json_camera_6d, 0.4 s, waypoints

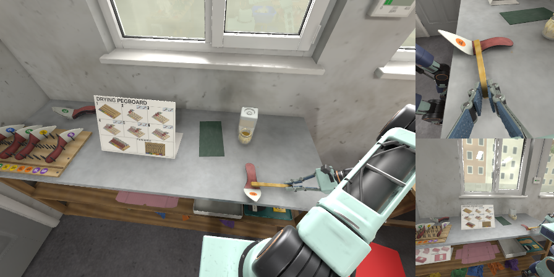R 378 218 782, -73 31 61, 6 -86 51, 13. Base. Head 6 49. Camera 762, 0 -66 -75
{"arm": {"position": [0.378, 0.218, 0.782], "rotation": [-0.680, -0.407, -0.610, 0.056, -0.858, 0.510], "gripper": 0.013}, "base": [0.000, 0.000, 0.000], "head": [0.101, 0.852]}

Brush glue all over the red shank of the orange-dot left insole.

{"arm": {"position": [0.406, 0.219, 0.779], "rotation": [-0.686, -0.404, -0.605, 0.055, -0.858, 0.510], "gripper": 0.009}, "base": [0.000, 0.000, 0.000], "head": [0.098, 0.850]}
